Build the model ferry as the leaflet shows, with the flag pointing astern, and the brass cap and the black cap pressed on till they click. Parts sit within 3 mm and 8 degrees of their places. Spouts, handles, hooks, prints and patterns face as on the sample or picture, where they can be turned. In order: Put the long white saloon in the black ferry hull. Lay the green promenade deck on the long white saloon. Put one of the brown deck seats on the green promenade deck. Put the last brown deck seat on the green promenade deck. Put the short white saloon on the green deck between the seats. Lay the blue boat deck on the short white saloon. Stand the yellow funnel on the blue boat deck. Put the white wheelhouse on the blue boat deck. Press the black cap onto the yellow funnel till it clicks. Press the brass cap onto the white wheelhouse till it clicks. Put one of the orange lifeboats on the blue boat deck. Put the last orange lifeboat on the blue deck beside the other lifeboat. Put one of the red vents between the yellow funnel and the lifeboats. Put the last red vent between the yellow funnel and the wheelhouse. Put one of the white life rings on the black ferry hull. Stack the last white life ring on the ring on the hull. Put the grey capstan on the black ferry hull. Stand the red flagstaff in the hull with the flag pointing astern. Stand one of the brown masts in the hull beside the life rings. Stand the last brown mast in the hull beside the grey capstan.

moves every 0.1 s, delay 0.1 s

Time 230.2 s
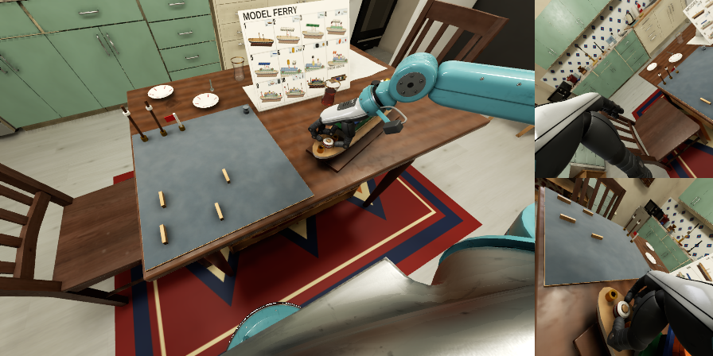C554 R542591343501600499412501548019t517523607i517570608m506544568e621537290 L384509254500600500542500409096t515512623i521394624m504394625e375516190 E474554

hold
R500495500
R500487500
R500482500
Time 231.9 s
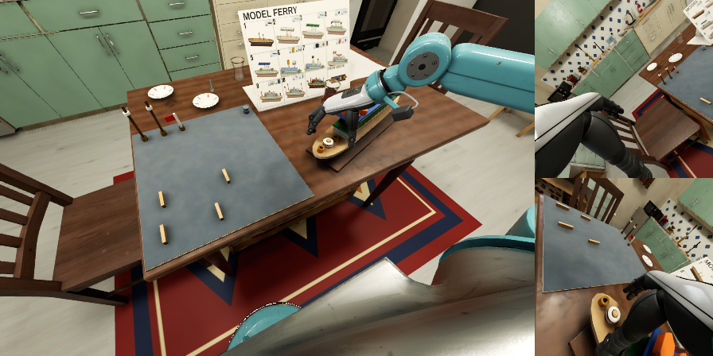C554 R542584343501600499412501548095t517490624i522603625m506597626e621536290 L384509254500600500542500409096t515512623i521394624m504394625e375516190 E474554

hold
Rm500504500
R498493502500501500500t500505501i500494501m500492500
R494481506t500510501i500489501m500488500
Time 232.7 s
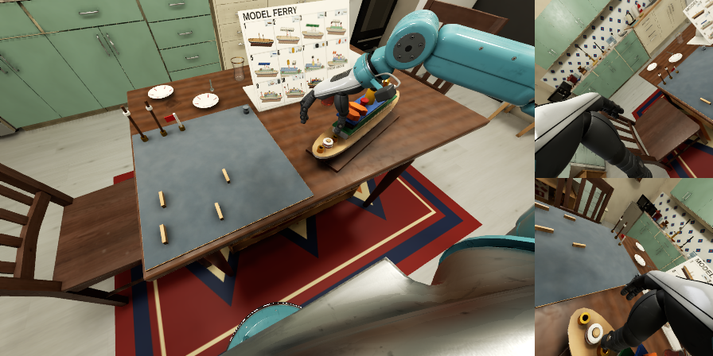C554 R534579351501600499417501556073t515504624i524592625m507591626e616538298 L384509254500600500542500409096t515512623i521394624m504394625e374516190 E474554

R460511538501516500500t500513500i500487500m500488500
R460511538501516500500t500512500i500488500m500488500
R459511538501515500500t500510500i500488500m500488500
R459511538501515500500t500509500i500489500m500494500e452506526
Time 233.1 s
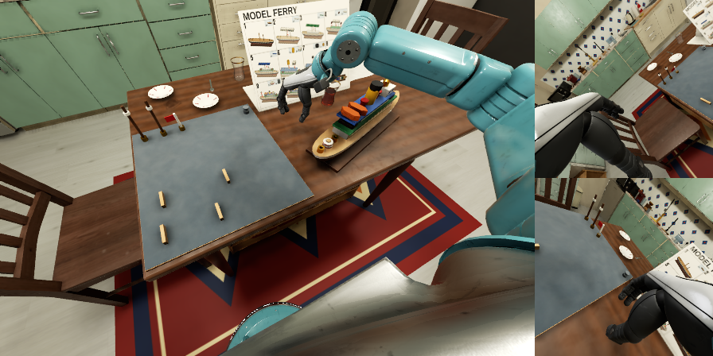C554 R518583367501600498432501573044t515518624i524578625m507576626e599542313 L384509254500600500542500409096t515512623i521394624m504394625e374516190 E474554

R460511538501516500500t500502500i500495500m500494500
R460511538502516500500t500503500i500496500
R460512538502515500500t500500499m500498500
R460511539501515500500t501505499i500496499m500497499
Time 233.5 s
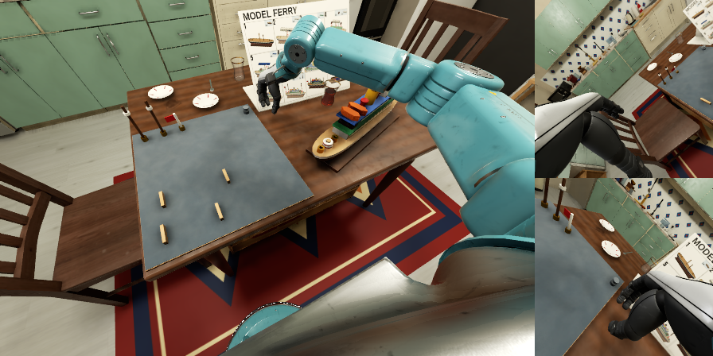C554 R501587383500600499449501586031t515523624i524570625m507569626e578545323 L384509254500600500542500409096t515512623i521394624m504394625e374516190 E474554

R462510537501515500500t501500500i500499500m500499500
R464510534502514500500t500503500i500498500m500497499
R471511527502511500500t500500501i500501500m500501500
R481513518501507500500m500501500
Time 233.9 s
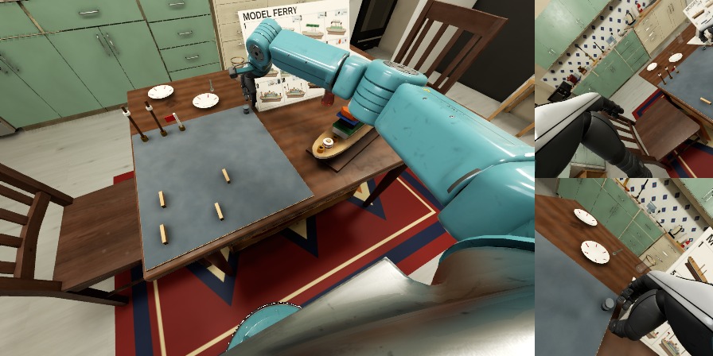C554 R485592398500600499469501595026t516526624i524567625m507567625e546545326 L384509254500600500542500409096t515512623i521394624m504394625e375516190 E474554

R490511511501504500500i500501500
hold
R499502502
hold
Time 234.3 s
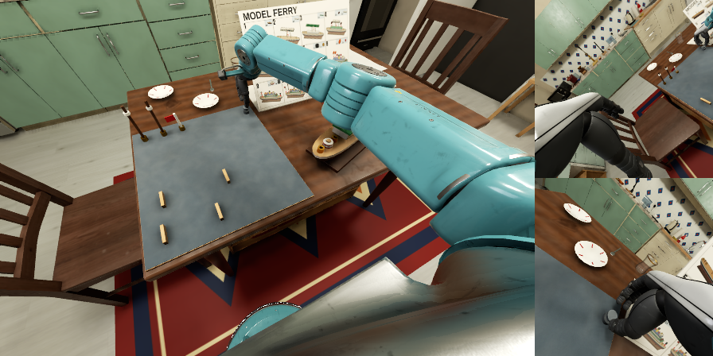C554 R482595401500600500472500596028t515525625i524568625m507568625e539546324 L384509254500600500542500409096t515512623i521394624m504394625e375516190 E474554

hold
hold
R500506499
R500512499
R500514500
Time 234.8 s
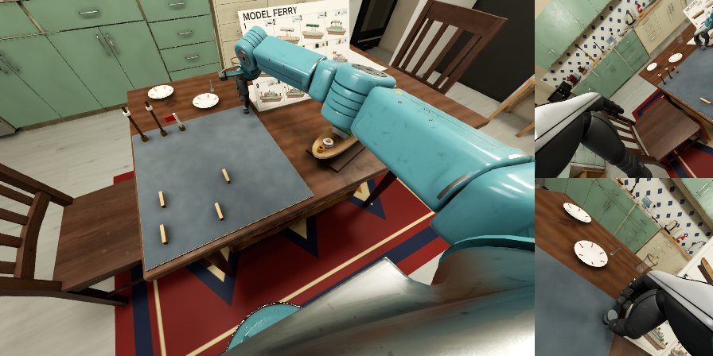C554 R482595401500600500472500596028t515525625i524568625m507568625e539546324 L384509254500600500542500409096t515512623i521394624m504394625e374516190 E474554

R500512500t500504500i500498500m500497500
R500510500t500506500i500495500m500495500
R500509500t500506500
R500506500t500505500i500495500m500495500
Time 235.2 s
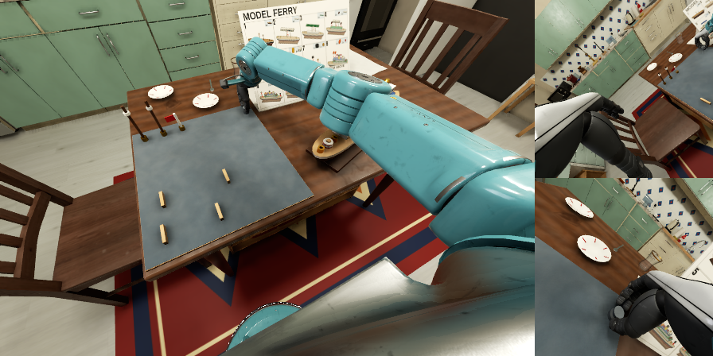C554 R482601401500600500472500596023t516528625i524566625m507566625e538549324 L384509254500600500542500409096t515512623i521394624m504394625e374516190 E474554

Rt500505500i500495500m500495500
Rt499505500i500495500m500495500
Rt499501499i500499500m500499500
Rt500506498i499499499m500498499
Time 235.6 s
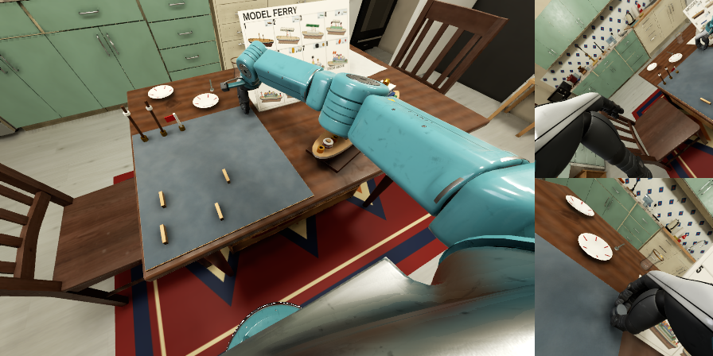C554 R482602401500600500472500596014t516532625i524561626m507561626e538549324 L384509254500600500542500409096t515512623i521394624m504394625e374516190 E474554

Rt501511496i499497498m500497498
Rt501513496i499495498m499495497
hold
Rm499494498
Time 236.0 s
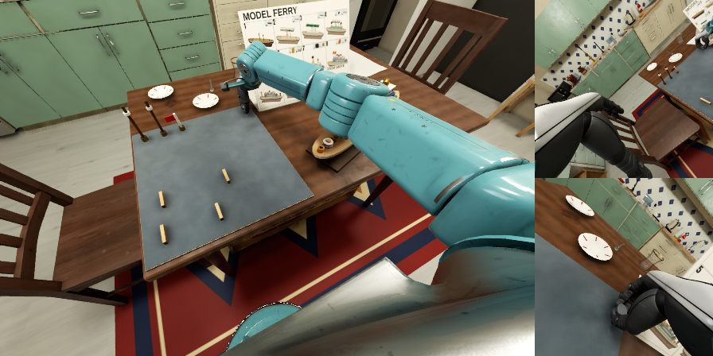C554 R482602401500600500472500596011t515535624i524561625m506561625e538549324 L384509254500600500542500409096t515512623i521394624m504394625e374516190 E474554

hold
Ri499495499
R500492500
R500477500
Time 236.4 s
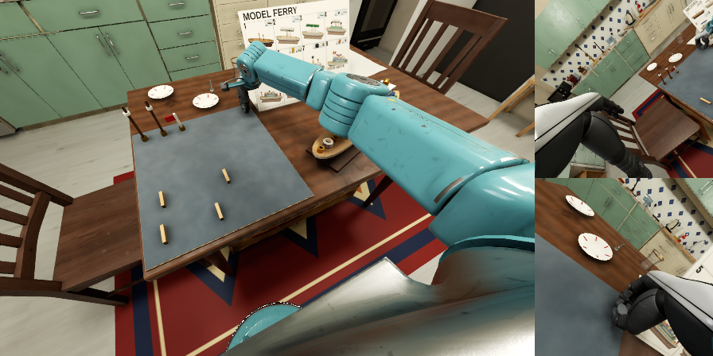C554 R482602401500600500472500596011t515535624i524561625m506561625e538549324 L384509254500600500542500409096t515512623i521394624m504394625e374516190 E474554

R506462501500501500500e512480505
R516454501500502500500e522477507
R529456501500504500500e533480507
R540463501500506500500
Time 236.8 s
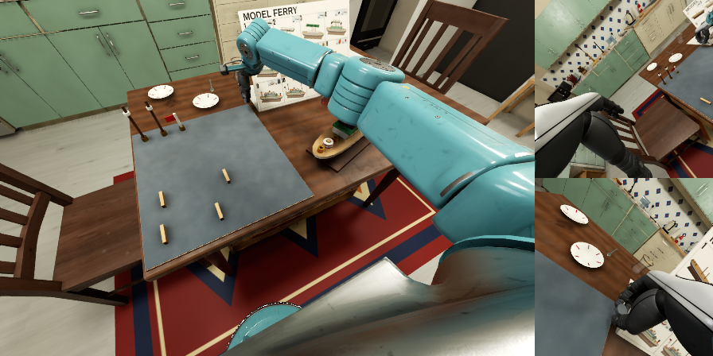C554 R486586401500600500474500597011t515535624i524561625m506561625e547541326 L384509254500600500542500409096t515512623i521394624m504394625e375516190 E474554

R548470502500507500500
R551473502500507500500
R551475502500507500500
R552477502499507500500
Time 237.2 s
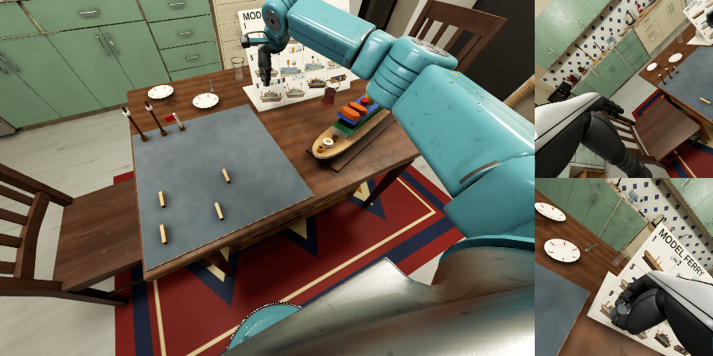C554 R506574402500600501484499599011t515535624i524561625m506561625e564537327 L384509254500600500542500409096t515512623i521394624m504394625e374516190 E474554

R554481502499507500500
R555485502500507500500e537492492
R556489502500507499500
R557493502500508499500
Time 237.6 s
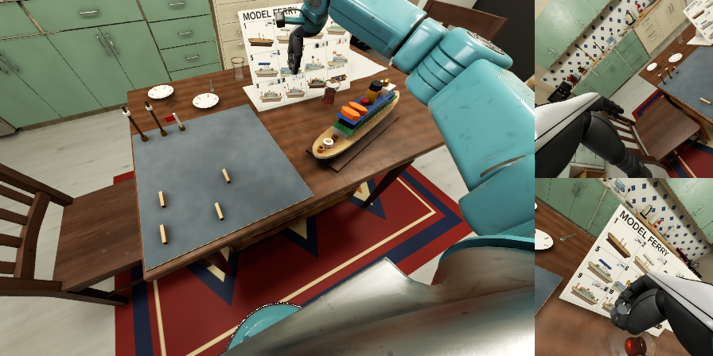C554 R529566402500600501494499600011t515535624i524561625m506561625e579535323 L384509254500600500542500409096t515512623i521394624m504394625e374516190 E474554

R557497502500508500500
R557499502500507500500
R557500502500507500500
R557502502500507499500
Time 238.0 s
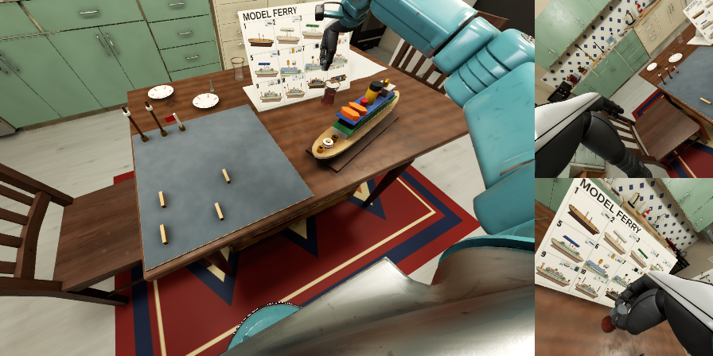C554 R552565403500600501504499600011t515535624i524561625m506561625e592535318 L384509254500600500542500409096t515512623i521394624m504394625e374516190 E474554

R557505502500507499500
R556508502500507500500
R555512502500508500500e520500486
R555516502500508500500
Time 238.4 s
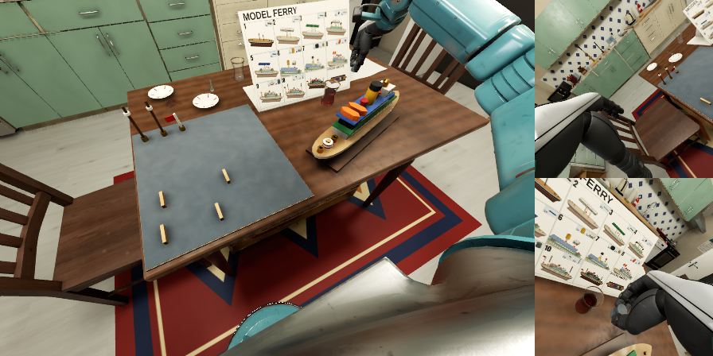C554 R576567403501600501515499599011t515535624i524561625m506561625e601536312 L384509254500600500542500409096t515512623i521394624m504394625e374517190 E474554

R554519502500507499500
R553522502500507500500
R549522502500507500500
R544521502501506500500
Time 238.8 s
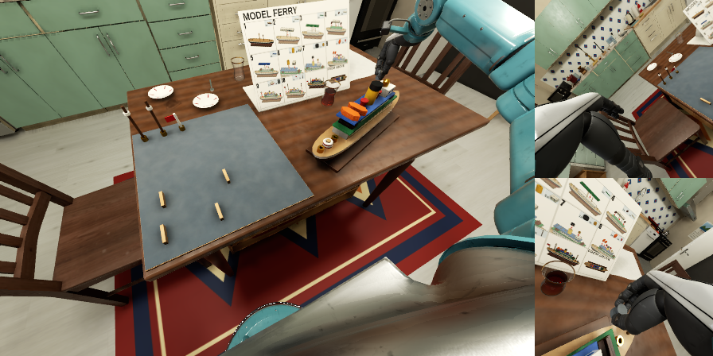C554 R598576404501600501525499597011t515535624i524561625m506561625e606538309 L384509254500600500542500409096t515512623i521394624m504394625e374516190 E474554

R536519501501505499500
R526517501500504499500
R515512501t500510497i499494498m500494497
R506506501500501500500
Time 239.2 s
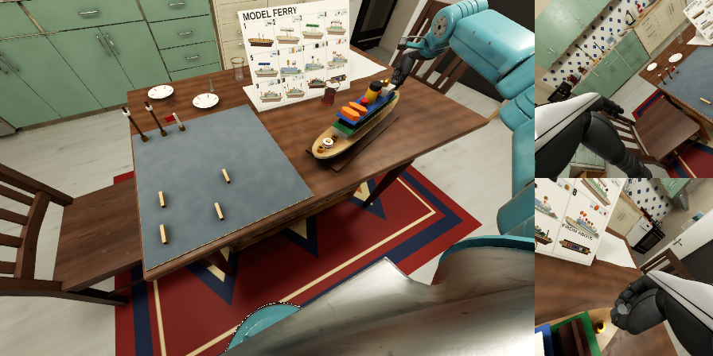C554 R611582404501600501531499595011t515535624i524561625m506561625e606539308 L384509254500600500542500409096t515512623i521394624m504394625e374516190 E474554

hold
hold
hold
hold
R499501500502500499500
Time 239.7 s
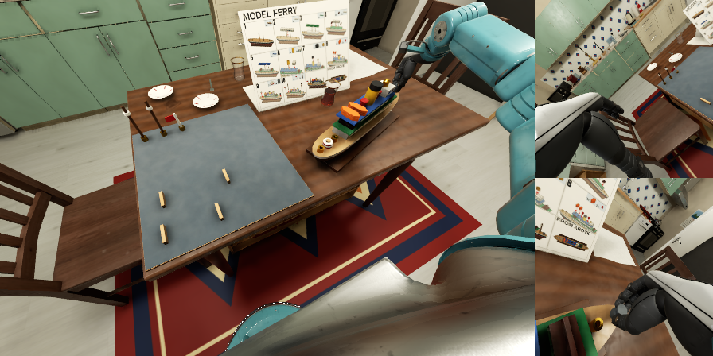C554 R613584404501600501532499595011t515535624i524560625m506561625e606540308 L384509254500600500542500409096t515512623i521394624m504394625e374516190 E474554

R499502500503500498500
R499505500502500498500
R500506500501500499500
R500508500
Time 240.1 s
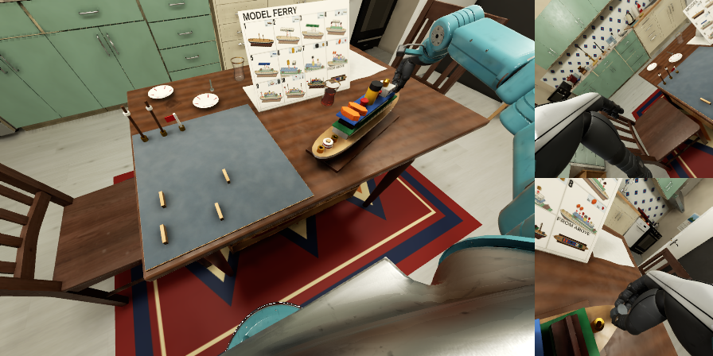C554 R612585404504600504532496595011t515535624i524560625m506561625e607540307 L384509254500600500542500409096t515512623i521394624m504394625e374516190 E474554

R500508500
hold
R500502500
hold
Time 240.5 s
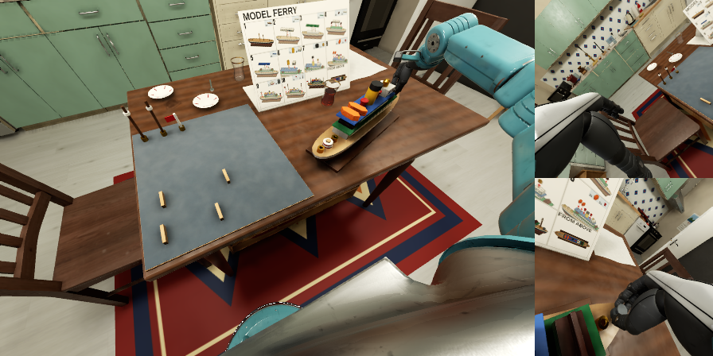C554 R612588404504600504532495595011t515535624i524560625m506561625e608541307 L384509254500600500542500409096t515512623i521394624m504394625e374516190 E474554

hold
Rt501505499i499497499m500497499
Rt500501500i500499500m500499500
Rt500499500i500501500m500501500
Rt500499500i500502500m500502500
Rt500498500i500503500m500503500
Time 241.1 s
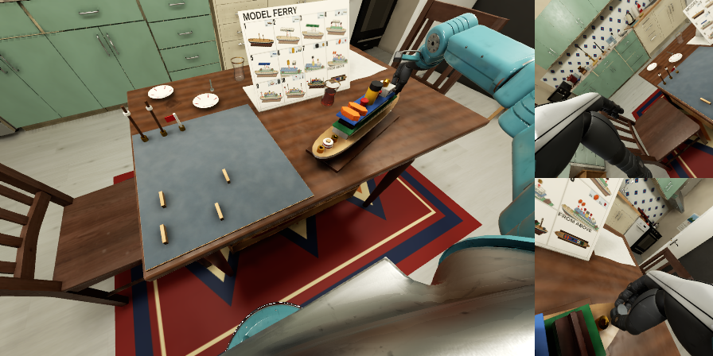C554 R612588404504600504532495595013t515533624i524561625m506561625e608541307 L384509254500600500542500409096t515512623i521394624m504394625e374516190 E474554

Rt500497500i500503500m500503500
Rt500495500i500504500m500505500
Rm500503500
hold
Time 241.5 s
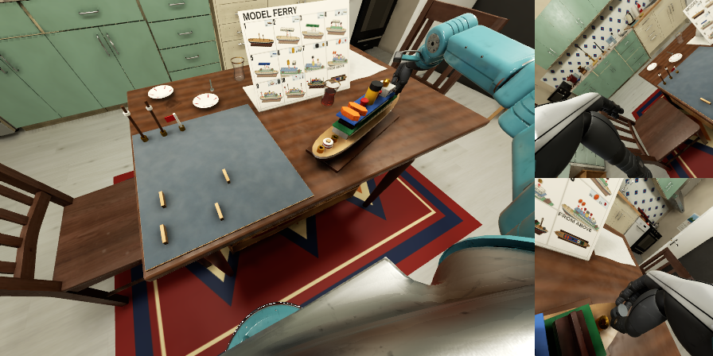C554 R612588404504600504532495595021t515529624i524565625m506566625e608541307 L384509254500600500542500409096t515512623i521394624m504394625e374516190 E474554

hold
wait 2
R499492500
R498478500
R488471503500498500500t501502500i500499500m501499500
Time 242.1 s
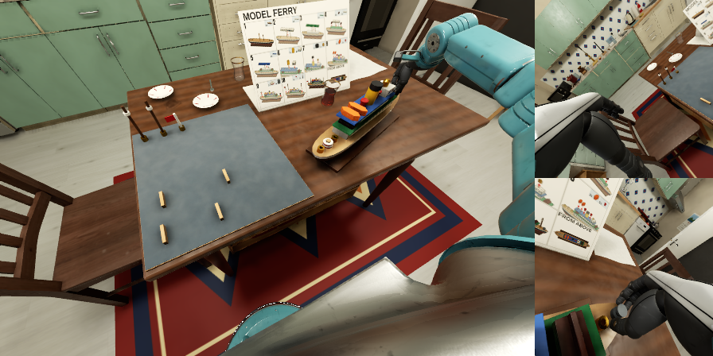C554 R612587404504600504532495595024t514527624i524566625m506567625e608541307 L384509254500600500542500409096t515512623i521394624m504394625e374516190 E474554

R469475507500495499500t501506499m500498500
R454482510500492499500t501503500m500498500e486494512
R447487510500491500500t500502500m500499500e484494513
R446489508500491500500t500505499i500497500m500498499
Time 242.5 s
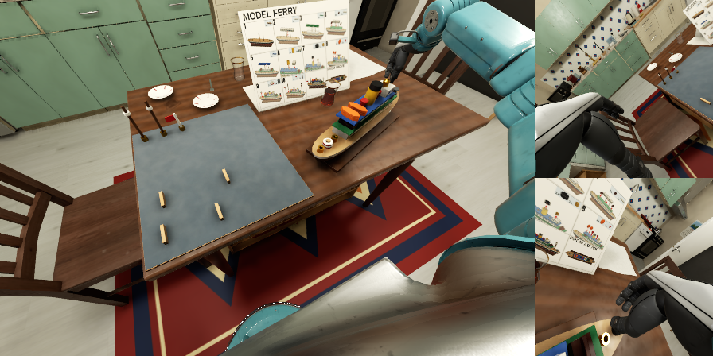C554 R601577407504600504526495596019t515531624i524565625m506565625e604538310 L384509254500600500542500409096t515512623i521394624m504394625e374516190 E474554

R446491505500491500500t500499500i500501500m501500500
R445493502500490500500t500504499i500498499m500498499
R445494499500490501500t500497500i500499500m500499500
R445496496500491501500t500502500
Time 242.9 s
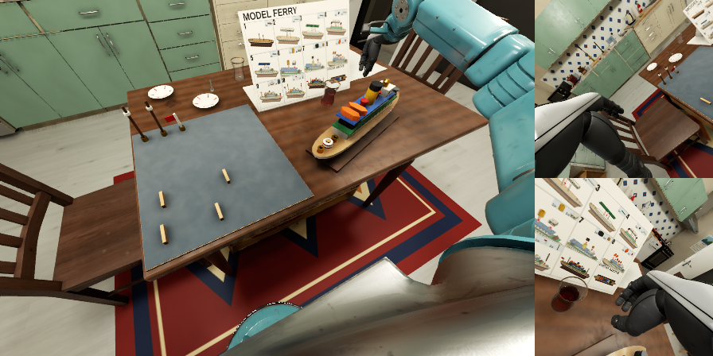C554 R579573409504600505513495599017t515533624i524565625m507564625e597537315 L384509254500600500542500409096t515512623i521394624m504394625e374516190 E474554

R445498493500491500500t500505499i499497500m500498500
R445500491500491500500t501510498i499495499m500496499e486499508
R446502489500491500500t500497501i500500501m500500501
R448504486500491500500i501502501
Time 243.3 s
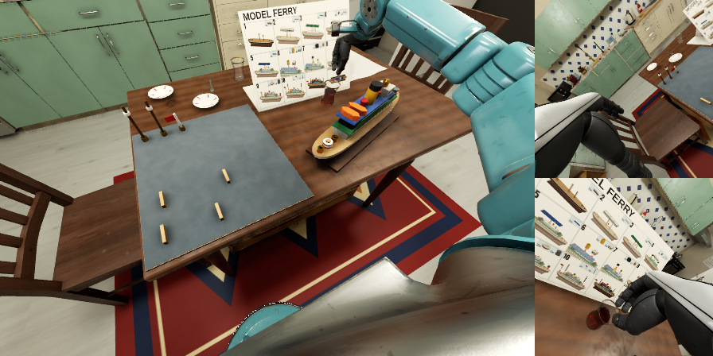C554 R556572407503600505499495600009t515537623i523561625m506562624e591538318 L384509254500600500542500409096t515512623i521394624m504394625e374516190 E474554

R449507482500491500500m500502501
R451510478500491501500i500501500
R453513475500490501500
R457514474499491500500e493504502
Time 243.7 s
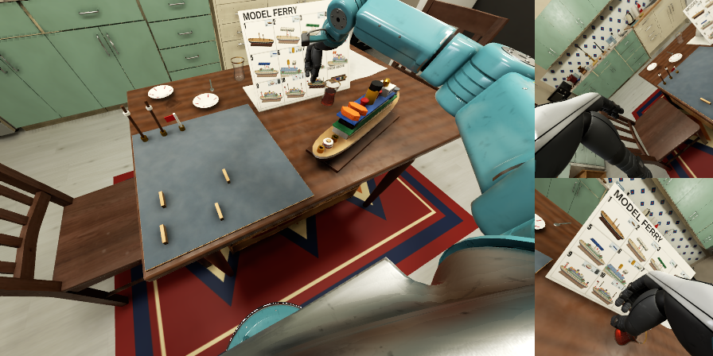C554 R534574400502600506487494599016t515532624i524563626m506562625e587539321 L384509254500600500542500409096t515512623i521394624m504394625e375516190 E474554

R462514475499492500500
R469512478500493500500
R475510483500495500500
R484506489500497500500
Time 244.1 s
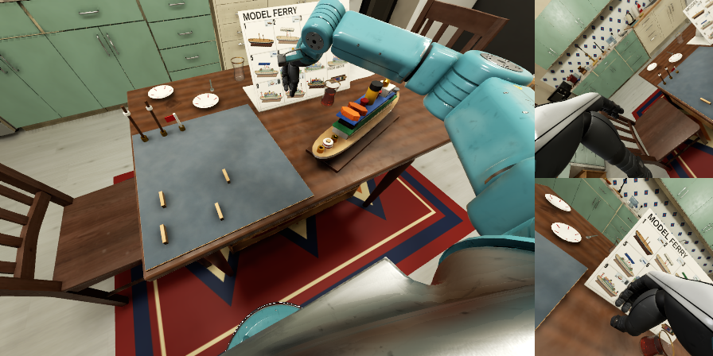C554 R517581389502600506474495596016t515531625i524563626m506563625e583542322 L384509254500600500542500409096t515512623i521394624m504394625e374516190 E474554

R493503495
hold
hold
hold
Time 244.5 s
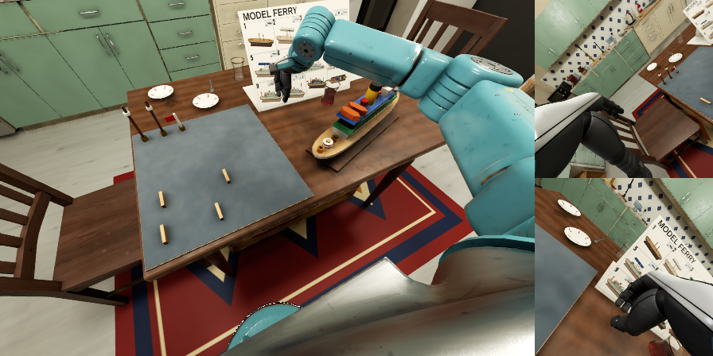C554 R514582387501600506472495596016t515531625i524563626m506563625e582543322 L384509254500600500542500409096t515512623i521394624m504394625e374516190 E474554

B500503498
B502511494
B504523488
B506535482
B508545476
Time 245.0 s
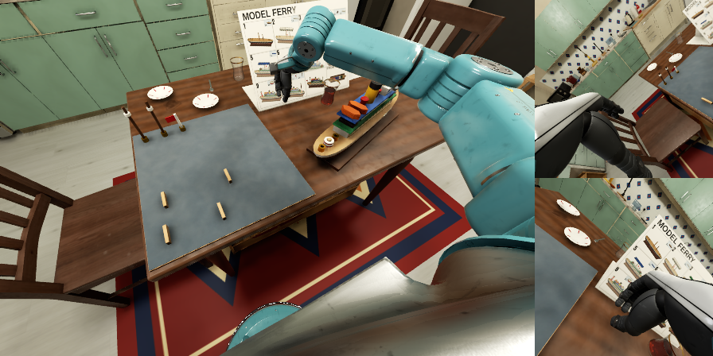C554 R514582387501600506472495596016t515531625i524563626m506563625e581543321 L384509254500600500542500409096t515512623i521394624m504394625e372516190 E474554

B509553471
R499500500 B511558468
B512562466
B512563465
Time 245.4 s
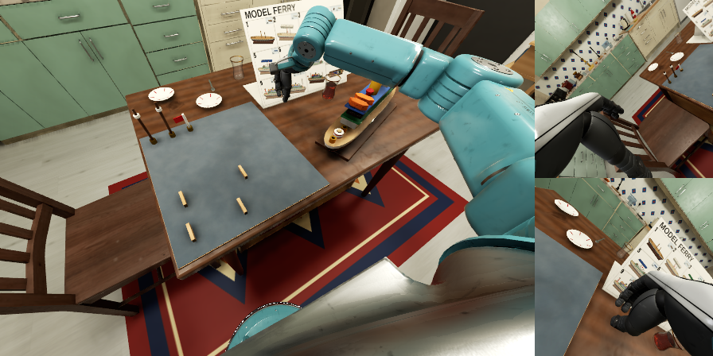C554 R514582388501600506472495596016t515531625i524563626m506563625e580543320 L384509254500600500542500409096t515512623i521394624m504394625e371516191 E474554

B511562466
B510559468
B509553472
B508544476
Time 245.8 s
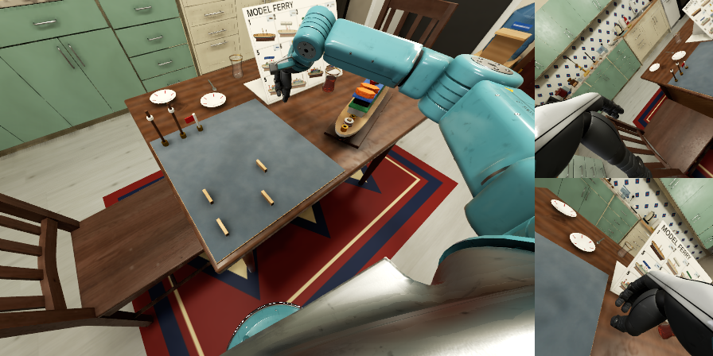C554 R514582387501600506472495596016t515531625i524563626m506563625e581543321 L384509254500600500542500409096t515512623i521394624m504394625e372516191 E474554

B507534481
B504524486
B502512493
hold
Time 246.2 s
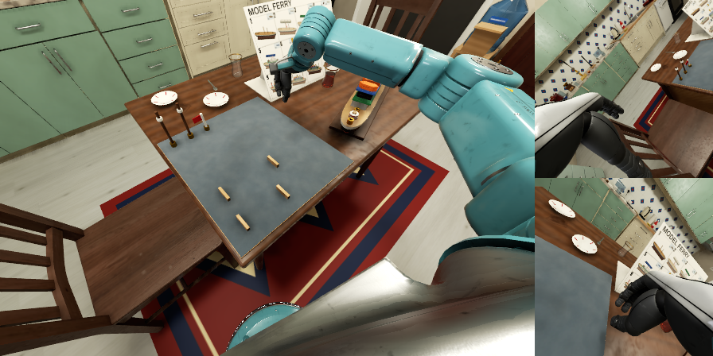C554 R514582387501600506472495596016t515531625i524563626m506563625e582543322 L384509254500600500542500409096t515512623i521394624m504394625e375516190 E474554

hold
hold
hold
hold
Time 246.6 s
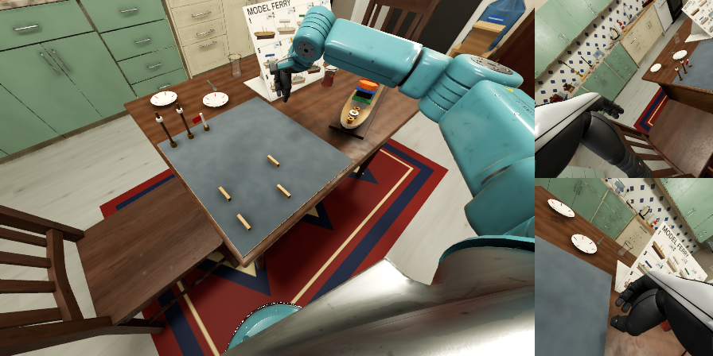C554 R514582387501600506472495596016t515531625i524563626m506563625e582543322 L384509254500600500542500409096t515512623i521394624m504394625e374516190 E474554

hold
R483500497500497500500
R465501493500494499500
R451501490499492499500
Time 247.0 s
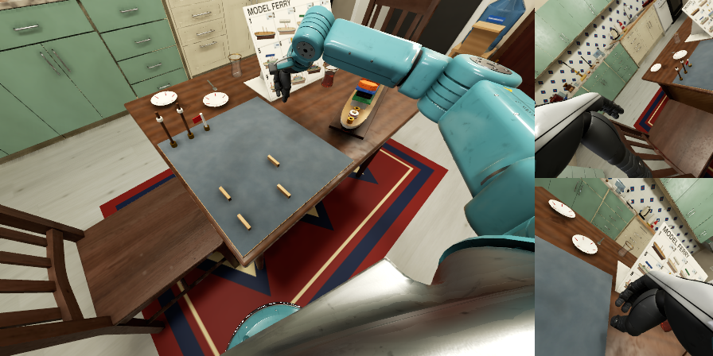C554 R512582387501600506471495596016t515531625i524563626m506563625e580543323 L384509254500600500542500409096t515512623i521394624m504394625e374516190 E474554

R447501489499491499500
R444501489499490499500e459499506
R444501489500490499500e457497504
R444501489500490499500e457497501
